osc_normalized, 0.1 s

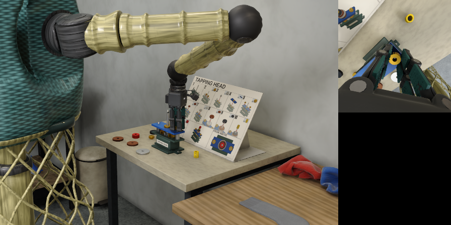R 533 -228 121, 0 0 -100, -92 -39 0, 22. Base. Camera -811 -1478 708, 69 67 -28, 70 -72 1

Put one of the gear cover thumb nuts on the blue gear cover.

[-0.002, -0.001, -0.001, 0.009, -0.003, -0.311, 1.00, 0.000, 0.000, 0.000]
